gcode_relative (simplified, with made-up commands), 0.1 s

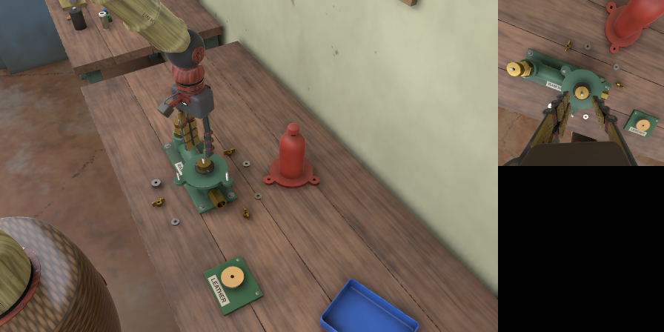R 573 33 172, 0 1 -100, 6 -100 -1, 47. Camera 100 -603 902, 49 48 -72, 67 -74 -3

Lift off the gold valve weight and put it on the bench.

G4 P0
